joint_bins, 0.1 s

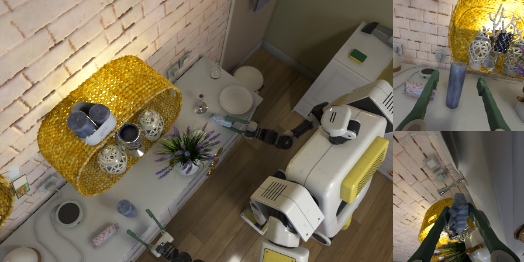R joints 46 20 -83 100 57 -13 -52, 551 0 866, 92 39 -2, -15 32 -94, 41. L joints -28 50 31 106 15 13 -119, 470 691 981, 100 6 -5, 6 -100 1, 100. Torso joints 438. Camera 253 629 2285, 25 -30 -92, -71 -70 4

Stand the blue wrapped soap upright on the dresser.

125 127 134 128 122 129 161 66 128 128 128 128 128 128 128 206 128
